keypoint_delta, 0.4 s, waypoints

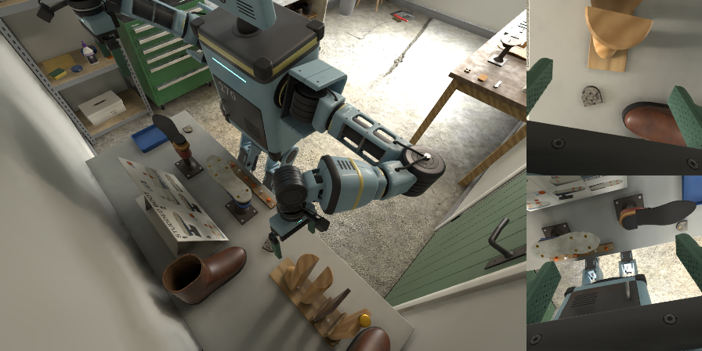R -387 383 630, 0 100 0, -67 0 74, 110. L 92 674 250, 15 96 -25, -80 -3 -60, 110. Base. Camera 981, 1 82 57, 100 -1 0

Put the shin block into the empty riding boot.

R500500500 L505500495538488470529481481 B500500500
